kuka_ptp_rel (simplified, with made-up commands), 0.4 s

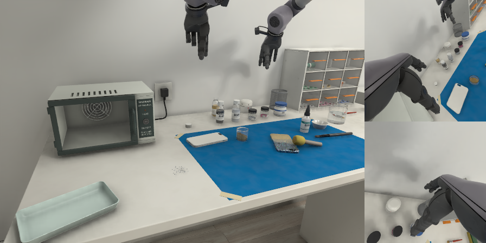R joints 57 -23 2 135 32 -131, 615 94 237, 0 0 -100, 100 0 0, 96, tips 15 -12 123, 26 105 124, 5 106 125, -16 106 122, -40 102 103. L joints -52 45 130 1 -40 45, 260 369 310, 1 -2 -100, -100 -1 -1, 96, tips 15 11 124, 26 -103 125, 5 -104 125, -11 -40 66, -27 -38 60. Torso joints 788. Base. Camera -568 332 373, 93 12 -34, 12 -99 0

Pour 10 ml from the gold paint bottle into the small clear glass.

L: PTP_REL {A1 9.24, A2 -3.08, A3 -7.98, A4 14.04, A5 5.82, A6 -4.43}
L: GRIP(72.5)
L: SET_thumb({thumb_x 0.1, thumb_y -10.4, thumb_z 0.2})
L: SET_index({index_x -1.1, index_y 9.9, index_z 0.2})
L: SET_middle({middle_x 0.0, middle_y 8.9, middle_z 0.0})
